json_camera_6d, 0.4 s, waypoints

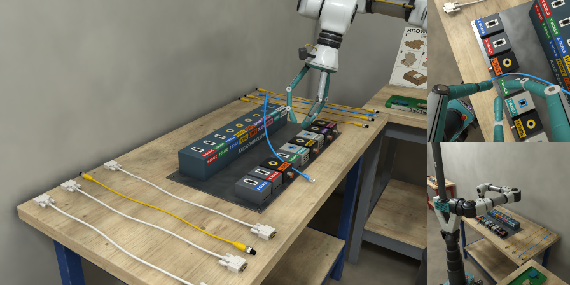R 235 -54 1024, -26 93 27, -9 -30 95, 23, tips 0 -18 199, 16 9 199, -16 9 199. Base. Camera 532, 0 -91 -41
{"arm": {"position": [0.235, -0.054, 1.024], "rotation": [-0.961, -0.221, -0.165, -0.094, -0.300, 0.949], "gripper": 0.023, "thumb": [0.000, -0.018, 0.199], "index": [0.016, 0.009, 0.199], "middle": [-0.016, 0.009, 0.199]}, "base": [0.000, 0.000, 0.000]}

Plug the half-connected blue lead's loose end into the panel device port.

{"arm": {"position": [0.243, -0.013, 1.037], "rotation": [-0.791, -0.092, -0.605, -0.581, -0.200, 0.789], "gripper": 0.024, "thumb": [0.000, -0.018, 0.199], "index": [0.016, 0.009, 0.199], "middle": [-0.016, 0.009, 0.199]}, "base": [0.000, 0.000, 0.000]}
